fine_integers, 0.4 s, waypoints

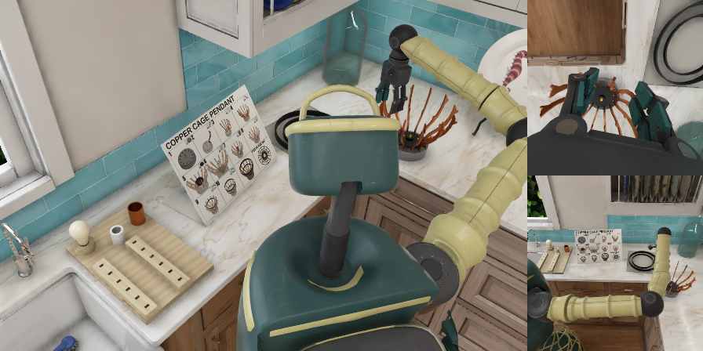R 790 -503 250, 0 0 -100, 95 30 0, 62. Base. Camera -445 258 1143, 72 -19 -66, -24 -97 1
79038,-50289,24962,-18611,-25305,-20,6179,0,0,0

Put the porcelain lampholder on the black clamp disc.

75100,-35819,26748,-17620,-25885,5,6180,-4,6,2
